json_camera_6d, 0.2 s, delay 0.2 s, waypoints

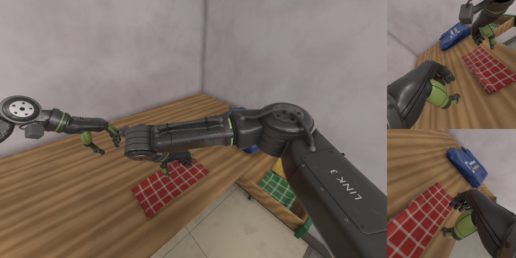R -66 133 515, -1 81 59, 59 -47 65, 56, tips 15 11 125, 21 82 125, 4 83 126, -12 82 122, -27 85 109. L -290 62 507, 20 78 59, -76 50 -41, 34, tips 15 -22 124, 21 -71 125, 4 -72 126, -13 -72 122, -28 -73 109. Base. Head 0 36. Camera 1317, 1 -80 -59
{"right": {"position": [-0.066, 0.133, 0.515], "rotation": [-0.806, -0.355, 0.474, 0.592, -0.473, 0.652], "gripper": 0.056, "thumb": [0.015, 0.011, 0.125], "index": [0.021, 0.082, 0.125], "middle": [0.004, 0.083, 0.126], "ring": [-0.012, 0.082, 0.122], "little": [-0.027, 0.085, 0.109]}, "left": {"position": [-0.290, 0.062, 0.507], "rotation": [0.614, 0.374, -0.695, -0.764, 0.502, -0.405], "gripper": 0.034, "thumb": [0.015, -0.022, 0.124], "index": [0.021, -0.071, 0.125], "middle": [0.004, -0.072, 0.126], "ring": [-0.013, -0.072, 0.122], "little": [-0.028, -0.073, 0.109]}, "base": [0.000, 0.000, 0.000], "head": [0.001, 0.628]}

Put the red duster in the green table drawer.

{"right": {"position": [-0.065, 0.133, 0.513], "rotation": [-0.806, -0.357, 0.472, 0.592, -0.471, 0.654], "gripper": 0.056, "thumb": [0.015, 0.011, 0.125], "index": [0.021, 0.082, 0.125], "middle": [0.004, 0.083, 0.125], "ring": [-0.012, 0.083, 0.122], "little": [-0.028, 0.085, 0.109]}, "left": {"position": [-0.289, 0.062, 0.505], "rotation": [0.614, 0.386, -0.688, -0.767, 0.498, -0.405], "gripper": 0.035, "thumb": [0.015, -0.022, 0.125], "index": [0.021, -0.071, 0.125], "middle": [0.004, -0.072, 0.125], "ring": [-0.012, -0.072, 0.122], "little": [-0.028, -0.073, 0.109]}, "base": [0.002, 0.021, -0.058], "head": [0.000, 0.630]}
